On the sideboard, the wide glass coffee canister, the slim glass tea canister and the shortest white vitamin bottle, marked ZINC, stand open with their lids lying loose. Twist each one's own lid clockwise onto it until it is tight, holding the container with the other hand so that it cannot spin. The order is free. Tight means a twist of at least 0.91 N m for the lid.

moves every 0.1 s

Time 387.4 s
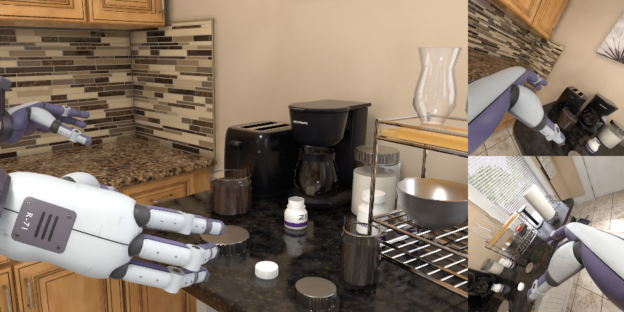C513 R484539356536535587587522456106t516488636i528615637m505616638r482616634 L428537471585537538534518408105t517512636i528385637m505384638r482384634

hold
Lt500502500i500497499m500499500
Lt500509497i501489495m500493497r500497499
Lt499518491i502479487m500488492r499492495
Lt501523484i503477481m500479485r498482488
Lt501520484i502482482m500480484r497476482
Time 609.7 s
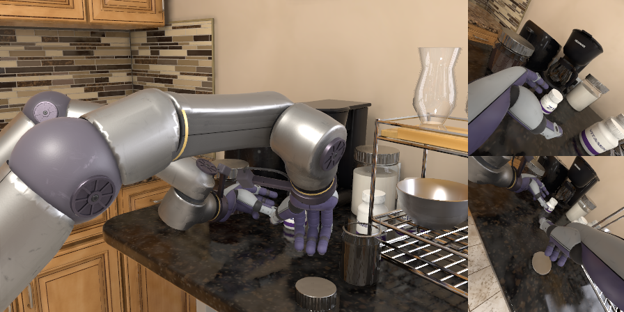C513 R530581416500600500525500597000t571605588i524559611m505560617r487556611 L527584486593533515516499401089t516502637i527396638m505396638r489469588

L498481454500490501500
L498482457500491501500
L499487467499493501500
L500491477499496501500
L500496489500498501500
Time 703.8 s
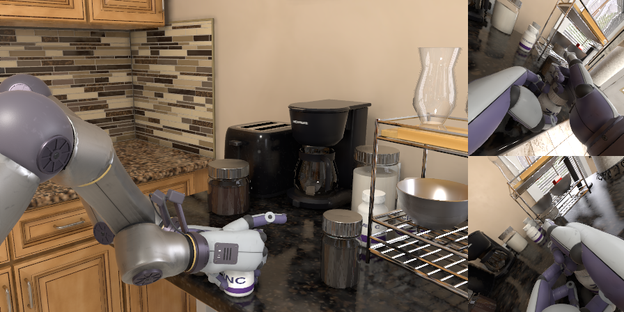C513 R512584447527526593596504471000t559610585i522530569m506525561r489531584 L505596429545537419414495450046t515481637i525417637m505418637r489472571

R501527497506508500500 L504500502500498500500i502503500m499521492
R501527498506507500500 Li502502500m499520493
Rr500500495 Li502502500m499520493
Li502502500m499520493
Li502502500m499520493
Lt504468493i502502500m499520493
R500527498505505500500 Li502502499m499520492
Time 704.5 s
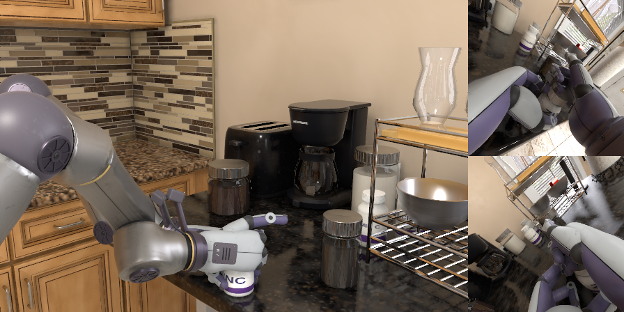C513 R513584446530526592595505468000t559610585i522530569m505525560r489531583 L505596429545538419414495449046t515481637i525418638m506419638r489472571

R501527497505507500500 Lt505468492i502502499m499520492
R501527497506508499500 Li502502500m499519492
R501527497506509499500r500500495 Li502502500m499519492
R502527497506509499500 Li502502500m499519492
R502527496506510499500 Li502502500m499519492
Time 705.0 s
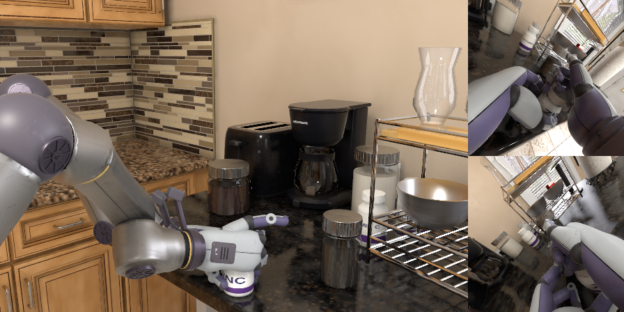C513 R514584446535527590593505462000t559610585i522530569m506524560r489531583 L505596429545538419414495449046t515481637i525418637m506419637r489472571

R502527496505510499500r500500495 L504501501500497500500i502502500m499520492
R502527496505509499500 Li502502500m499519492
R502527497506508499500 Lt506468492i502502500m499519492
R501527497 Li502502500m499519493
Li502502500m499519493
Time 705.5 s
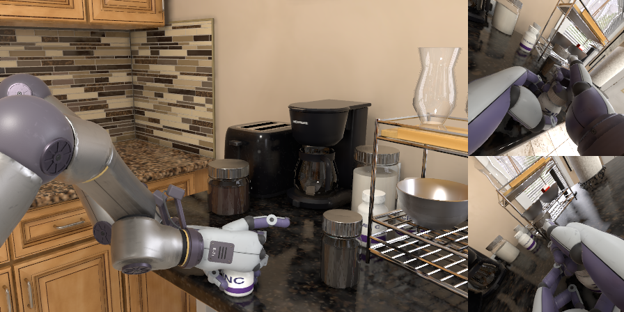C513 R515584445541527587590506456000t559610585i522530569m506524560r489530583 L505596429546538420414496449046t515481637i525418638m505419637r489472571

Li502502500m499519493
L504500501499498500500i502502500m499519493
Li502502499m499519492
Lt507468492i502502499m499519492
R500527497505505498500 Li502502500m499519493
R501527497505507498500 L505500502i502502500m499519492
R502527496505508498500 Li502502500m499519492
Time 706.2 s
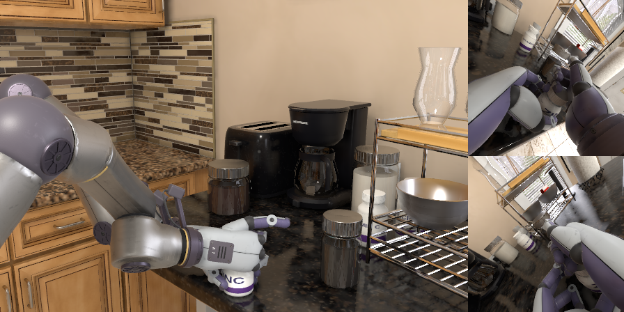C513 R515584445543527586589506454000t559610585i522530569m505524560r489530583 L505596429546537419414495449046t515482636i525418637m506419637r489472571

R502527496506509498500 L506500502i502502500m499519492
R502527496506509498500 Lt508467492i502501500m499519493
R502527496505509497500 Li502501500m499518493
R502527496505509497500 L506500501500497500500i502501500m499518493
R501527496505509497500 Li502501500m499518493
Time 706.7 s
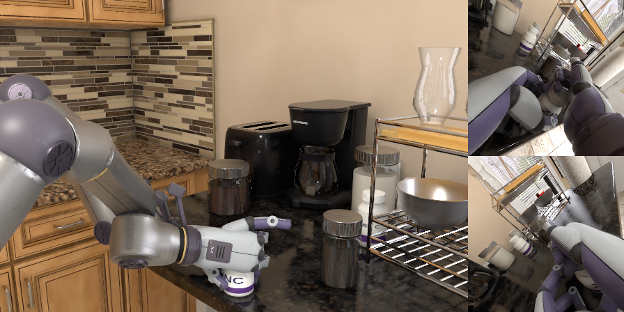C513 R517584444550527583585506447000t559610585i522530569m506524560r489530583 L505596429546538420414495449047t515483636i525419637m505420637r489472571

R501527496505508497500 L507500502t504466492i500506499m500516495
hold
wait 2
R499525497 L505501501
R499522498504504497500 L504501501500498499500
R499519498504503497500 L504501501500499499500
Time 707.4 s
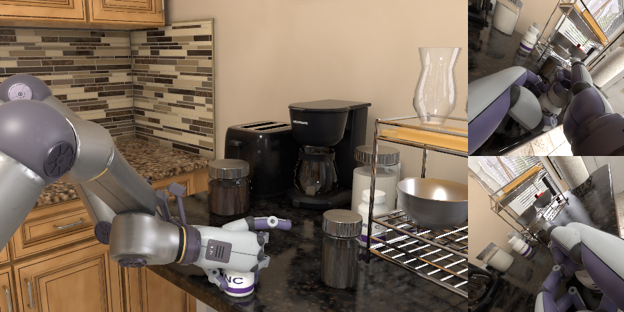C513 R517584444550527582584506446000t559610585i522530569m506524560r489530583 L506596429546537419414496449046t514483636i525420637m505420638r489472571

R498515498503502496500 L503501500
R498512498503502496500r500500494 L502501500500499500500
R498508499503501497500 L501501500
R498505499502501497500 L501501500500499500500
R498502499501501497500i500501496m500502494r500500494 L501501500500500500500
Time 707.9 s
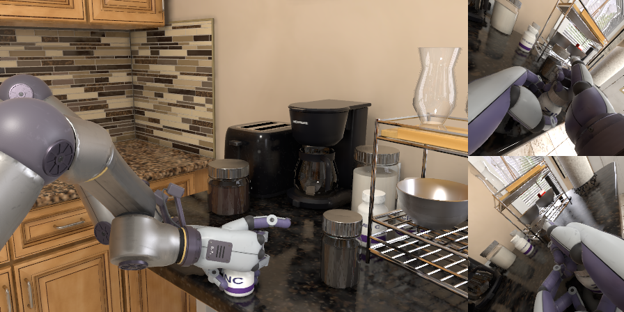C513 R516584444548526584586504449000t559610585i522530569m505525561r489530583 L505596429545537419413496450046t514482637i525419637m506419638r489472571

R498499499501500498500t503499501i500502505m500502507r500502500 L501501500
R498497499501500498500t506498502i500510522m500511530r499509511 Lt504468493i500506499m500518494
Rt510496502i501518531m500519541r499512516
Ri501516525m500523537r499510513
Rt505497501m500515520r499508509
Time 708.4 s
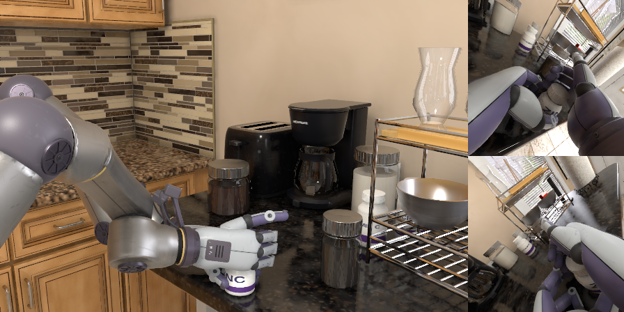C513 R516583444548525584587503450000t568606587i523545597m506542600r488542598 L505596429545537419413496450046t517481637i525418637m505418638r489472571

R500500501i500504505r500504503 Lt501469492i500508498
Ri500502502m500502501
hold
Lt500470492i500508499m500519493
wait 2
R500499500
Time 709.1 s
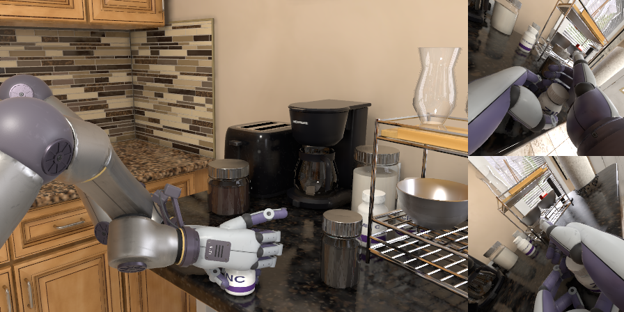C513 R516583444548525584586503450000t571605588i523549602m506549607r488545601 L505596429545537419414496450046t516481637i525418637m505418638r489472571

R500495500
R500490499 Lt499470492
R501484497500499500500
R503480496499498500500
R505478494499497500500
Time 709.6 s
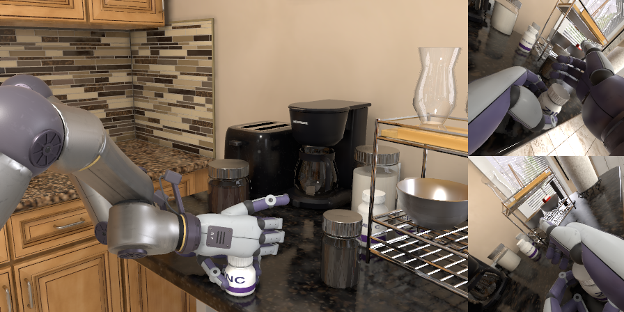C513 R516577443547525585587502451000t571605588i523549602m505549607r488545601 L505596429545537419414496450046t515481637i525418637m505418638r489472571

R505478493500496500500
R503486495
R501495499
hold
hold
R500495495i501508507m500508508r499508508
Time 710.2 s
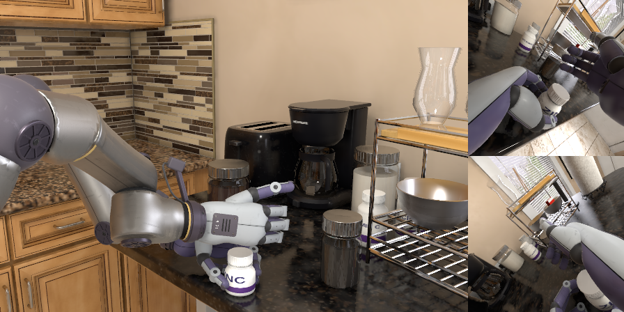C513 R517571442544525586589503454000t571605588i523549602m505550607r488545601 L506596429545537419414496450046t515481637i525418637m505418638r489472571

R500488489i502522517m500524519r499518516 L500500499t499470493i500508499
R499479479i502528518m500532521r497533521 L500498499
R498474471500501500500 L500494500
R497473463499503500500i501515506m500516506r499517507 L502489504500499500500
R496477458498504501500 L505487510500497500500
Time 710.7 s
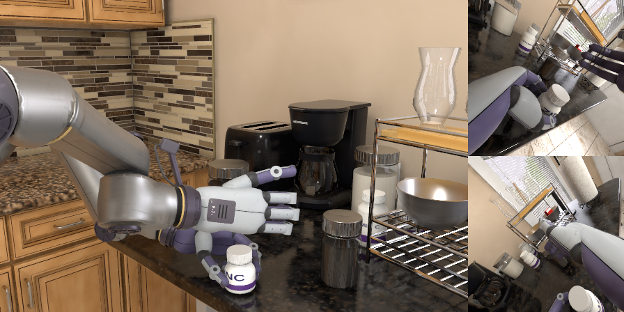C513 R517560429546525585588502452000t571605588i525580622m505583630r485579624 L506594430545538419414496449046t513481637i525418637m505418638r489472571

R495482454498505501500 L508489518499492500500
R495486452498507501500i500501500 L510494526499488500500
R494488452498507501500 L512497530500484500500
R494489451497507501500 L514499531501482500500
R494489450497508501500 L514499530500481500500
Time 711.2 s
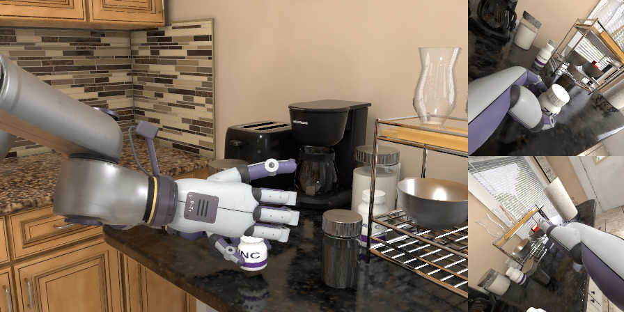C513 R514552403555529578582501442000t571605588i526584624m506587630r485581625 L512591444563537432428495431046t513481637i525418637m505418638r489472571

R494489452498508501500 L514500530500481500500t503470493
R494488453498507501500 L514500530500480500500
R495490458497506501500 L514500530500480500500
R496493468498505501500 L514500530500480500500
R498495480499503500500 L514500531501480500500
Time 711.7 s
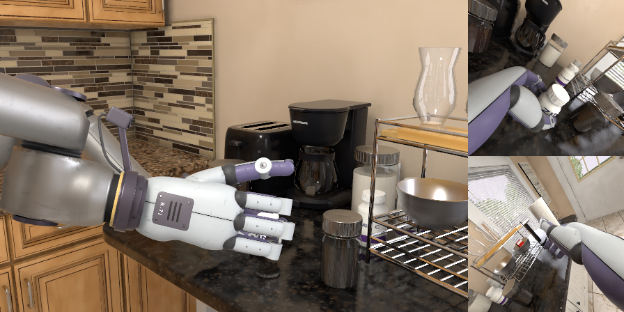C513 R512547380563533570575500433000t571605588i526584624m505587630r485581625 L520591460581537455453495412046t513481637i525418637m506418638r489472571

R499498490 L514500530501480500500
R500499497500501500500 L515500530500480500500
R500500500 L515500530500480501500
L515500530500481501500
L515500530500481500500
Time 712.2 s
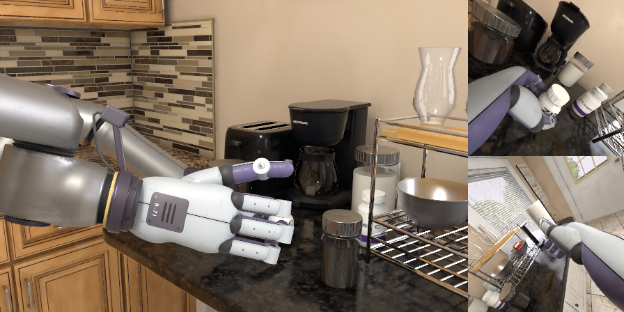C513 R511546377564533569573500432000t571605588i526584624m506587630r485581625 L528591477592537486487495401046t513481637i525418637m505418638r489472571

L515500530500481500500
L515500530500481500500
L515501529500481500500
L513504526500485500500t504470493
L510506521500490500500
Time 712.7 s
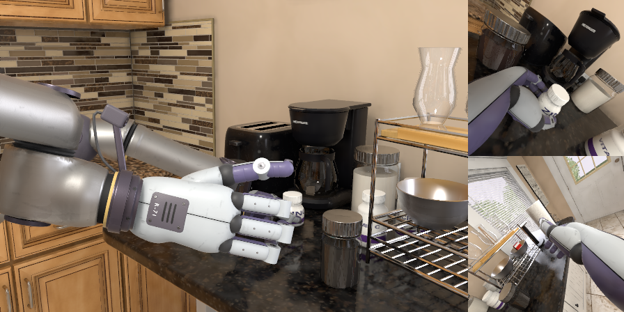C513 R511546377565533569573500432000t571605588i526584624m505587630r485581625 L537592494591537518521495402046t513481637i525418637m506418638r489472571

L506509515
L504510507
L502508503
L501506500t501477495i500506499m500516495
Lt500492499i500502500m500505499
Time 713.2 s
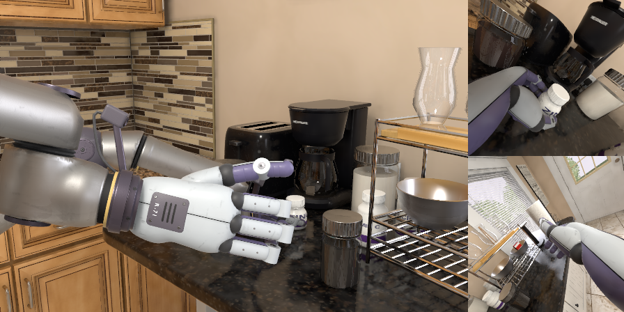C513 R511546377564533569573500432000t571605588i526584624m505587630r485581625 L539596500590537523527495404046t515481637i525418638m505418638r489472571

Lt500501500i500499500m500499500
Lt500501500i500499500m500499500
Lt500501500i500498500m500498500
Lt500502500i500498500m500498500
Lt501505500i501494500m500495500r500500503
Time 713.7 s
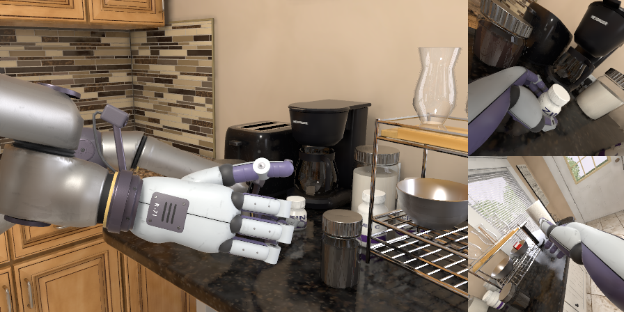C513 R511546377564533569573500432000t571605588i526584624m506587630r485581625 L539597500590537523527495404052t514484637i526416638m506415639r489472571

Lt502510499i501489500m500490499r500500505
L500501500t502510500i501488500m500489499r500498514
Lt501506500i501493500m500493499
Lr500497511
Lr500496511
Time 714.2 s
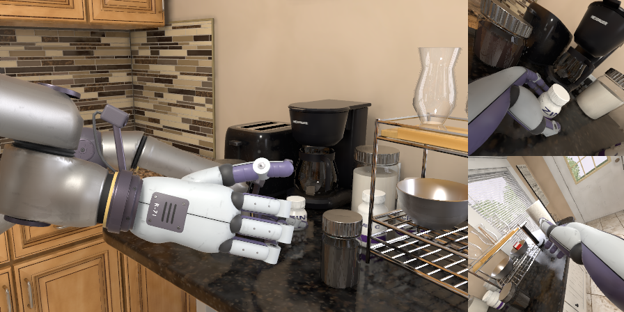C513 R511546377564533569573500432000t571605588i526584624m506587630r485581625 L539597500590537523527495404074t516494637i527403638m506403638r489471585

Lr500496511
Lr500496508
Lr500497505
Lr500498503
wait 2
L499501501
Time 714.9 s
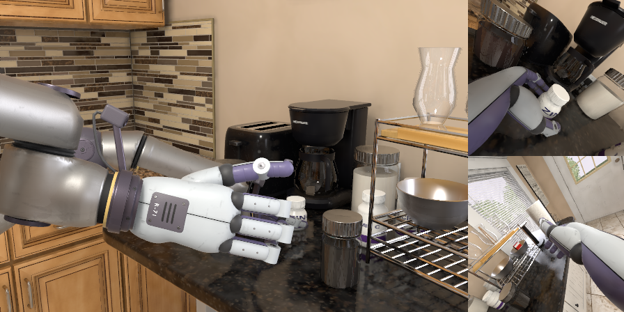C513 R511546377564533569573500432000t571605588i526584624m506587630r485581625 L539596500590538524527495404074t516494637i527403638m506403638r489467596

L496500500r500499500
L492497498r500500499
L486493496r500500498
L480489494t501502500i500497500m500498500r500503493
L475485493500499500500t501508500i501492500m500492500r500503493
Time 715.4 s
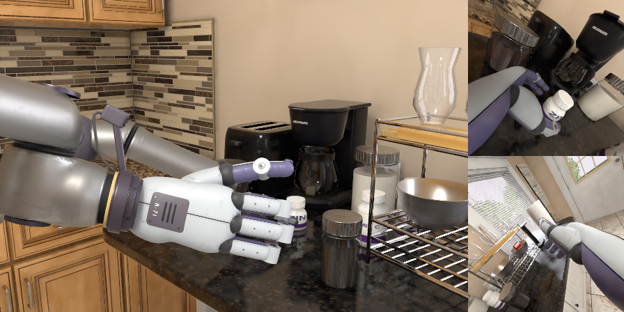C513 R511546377564533569573500432000t571605588i526584624m506587630r485581625 L532593498590537524527495404077t516495637i527402638m506402638r489468591

L471483491500499502500t500510500i501490500m500490500
L467480490499500505500
L464476490499500507500
L463474489499500509500
L462474487499499510500
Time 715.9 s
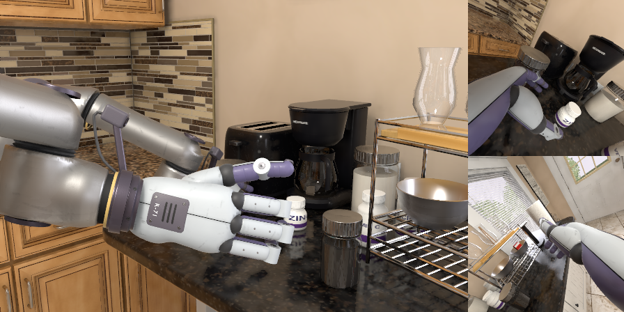C513 R511546377564533569573500432000t571605588i526584624m505587630r485581625 L513581492585547524528497404095t516504637i528393638m506393638r489469588

L463474488499499509500
L466477489499500508500
L475483492499500507500
L485489495499500505500
L493494498
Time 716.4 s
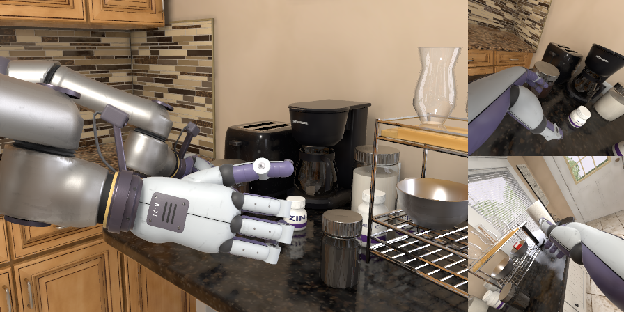C513 R511546377564533569573500432000t571605588i526584624m505587630r485581625 L499572488579557524529500404095t516504637i528393638m505393638r489469588

hold
L500500500
hold
hold
hold
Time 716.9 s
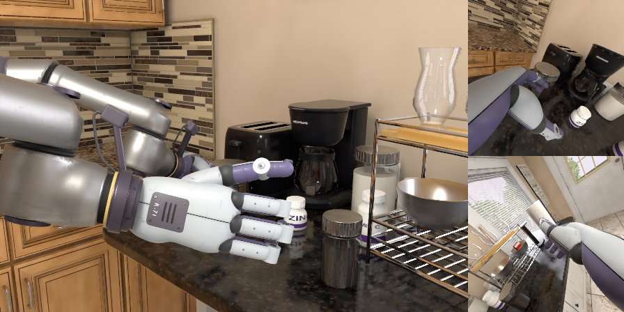C513 R511546377564533569573500432000t571605588i526584624m506587630r485581625 L498572488579557524529499404095t516504637i528393638m505393638r489469588

hold
hold
hold
hold
hold
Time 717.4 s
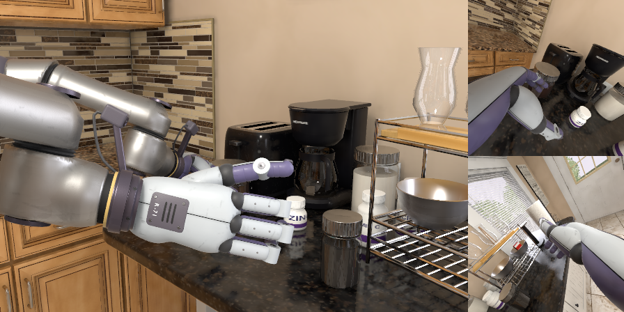C513 R511546377564533569573500432000t571605588i526584624m505587630r485581625 L498572488579557524529499404095t516504637i528393638m505393638r489469588

done
